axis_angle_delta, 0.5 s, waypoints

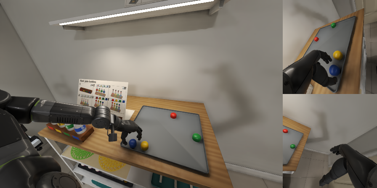R 447 -157 408, 0 0 -100, 100 0 0, 96, tips 15 -12 123, 21 106 124, 4 106 125, -13 107 122, -28 104 102. L 341 345 44, 0 0 -100, -91 42 0, 56, tips 15 -11 125, 24 -82 126, 6 -82 126, -10 -40 66, -21 -39 60. Base. Camera 122 60 511, 65 58 -49, 63 -77 -7

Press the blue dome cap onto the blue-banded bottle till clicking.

right position: -0.1 -0.1 0.0; rotation: 0.29 -0.95 -0.07 0.1; thumb: 0.0 0.0 0.0
left position: -0.1 0.0 -2.0; rotation: 0.07 -1.00 0.01 0.4; gripper: 4.9; thumb: -0.1 -0.5 0.0; index: 0.0 0.5 0.0; middle: 0.0 0.6 0.0; ring: 0.0 0.0 -0.1; little: 0.0 0.0 0.0
base: 0.0 0.0 0.0
